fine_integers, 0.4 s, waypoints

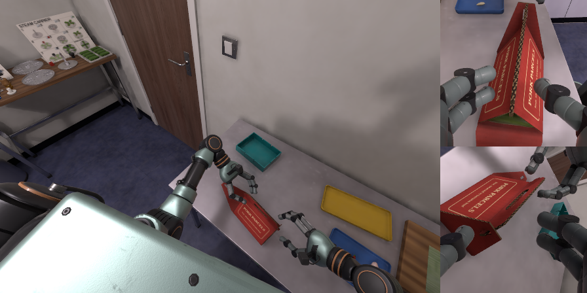R 331 -108 968, 39 70 -59, 64 26 73, 62, tips 0 -48 145, 12 31 147, -12 30 146. L 405 31 928, -31 -78 -54, -93 37 -1, 37, tips 0 29 146, 12 -25 146, -12 -26 146. Base. Camera 121 27 1571, 56 23 -79, 38 -92 0
33119,-10773,96790,12757,24689,14008,6179,0,-4828,14541,1151,3081,14663,-1151,3042,14627,40477,3064,92812,12452,-18469,6874,3728,0,2872,14573,1152,-2507,14614,-1151,-2625,14634,0,0,0

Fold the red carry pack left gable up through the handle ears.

33361,-10293,96292,18988,22868,14323,3833,0,-2967,14611,1152,2569,14691,-1151,2577,14654,42812,6414,94097,10256,-21505,8669,8930,0,5372,14573,1152,-5307,14714,-1151,-5325,14734,-18,-10,-2
